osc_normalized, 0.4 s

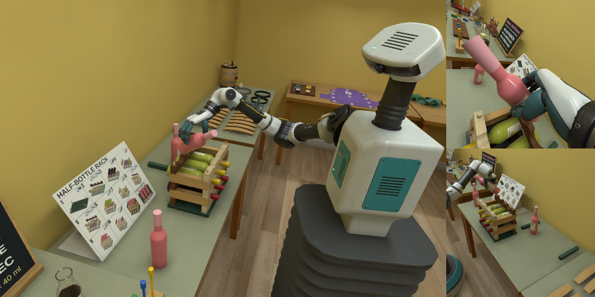R 522 -353 346, 10 31 -94, 80 54 27, 51, tips 15 13 125, 21 79 125, 4 80 126, -13 78 121, -28 75 109. Base. Camera 372 686 902, 3 -88 -48, -99 -7 7

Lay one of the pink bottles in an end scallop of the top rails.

[0.004, -0.154, -0.053, -0.108, -0.057, 0.097, 0.25, 0.000, 0.000, 0.000, 0.000, 0.000, 0.000, 0.000, 0.000, 0.000, 0.000, 0.000, 0.000, 0.000, 0.000, 0.000, -0.001, 0.000, 0.000]
